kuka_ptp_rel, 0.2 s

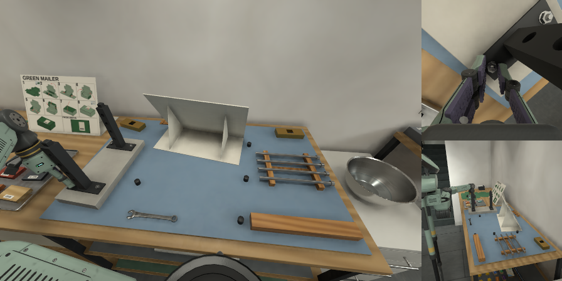R joints -87 102 100 57 66 95 -98, 563 524 68, -2 -18 -98, -77 -63 13, 17. Torso joints 599. Base. Camera 240 3 557, 75 3 -66, 3 -100 0

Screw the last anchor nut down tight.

PTP_REL {A1 0.12, A2 -0.02, A3 0.09, A4 -0.21, A5 -0.18, A6 0.07, A7 -1.40}
